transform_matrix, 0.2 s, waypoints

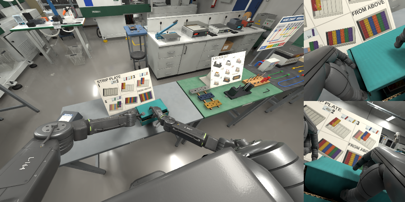R 523 -154 92, 50 34 -79, 86 -11 50, 29, tips 12 10 105, 13 68 105, 5 36 63, -8 34 56, -18 32 50. L 531 -64 78, 4 -38 -92, -99 -13 1, 32, tips 9 -8 105, 13 -70 106, 5 -36 62, -8 -34 55, -18 -33 50. Base. Head -19 50. Camera 121 -26 729, 61 -21 -77, -33 -95 0
right matrix: -0.083 0.859 0.505 0.523 0.936 -0.107 0.337 -0.154 0.343 0.500 -0.795 0.092; gripper: 0.029; thumb: 0.012 0.010 0.105; index: 0.013 0.068 0.105; middle: 0.005 0.036 0.063; ring: -0.008 0.034 0.056; little: -0.018 0.032 0.050
left matrix: 0.123 -0.992 0.036 0.531 -0.915 -0.128 -0.382 -0.064 0.384 0.015 -0.923 0.078; gripper: 0.032; thumb: 0.009 -0.008 0.105; index: 0.013 -0.070 0.106; middle: 0.005 -0.036 0.062; ring: -0.008 -0.034 0.055; little: -0.018 -0.033 0.050
base: 0.000 0.000 0.000
head: -0.332 0.874

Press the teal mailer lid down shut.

right matrix: -0.081 0.857 0.510 0.527 0.935 -0.112 0.337 -0.154 0.346 0.504 -0.792 0.091; gripper: 0.014; thumb: 0.013 0.021 0.104; ring: -0.008 0.033 0.055
left matrix: 0.118 -0.992 0.044 0.533 -0.916 -0.125 -0.382 -0.064 0.384 0.005 -0.923 0.075; gripper: 0.030; thumb: 0.002 -0.009 0.104; index: 0.013 -0.067 0.106; little: -0.018 -0.033 0.049
head: -0.331 0.874
